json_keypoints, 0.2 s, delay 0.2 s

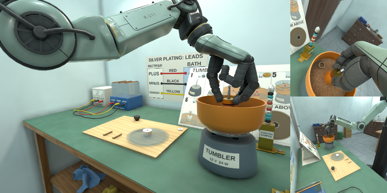R 751 -146 190, 1 0 -100, 32 -95 0, 21, tips 19 36 149, 31 76 150, 8 76 150, -14 51 67. Camera 334 -336 272, 59 79 -18, 79 -61 -4
{"arm": {"points": [750.1, -146.1, 309.6, 744.8, -126.7, 189.6, 758.1, -165.6, 189.7], "thumb": [19.1, 35.8, 148.6], "index": [30.9, 76.0, 149.8], "middle": [8.0, 76.2, 149.6], "ring": [-13.7, 51.3, 67.0]}}

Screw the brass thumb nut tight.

{"arm": {"points": [752.6, -146.6, 308.8, 755.1, -133.8, 188.8, 750.1, -159.6, 188.8], "thumb": [20.4, 47.8, 145.5], "index": [30.4, 71.5, 148.3], "middle": [7.8, 71.5, 147.8], "ring": [-13.6, 50.9, 67.4]}}
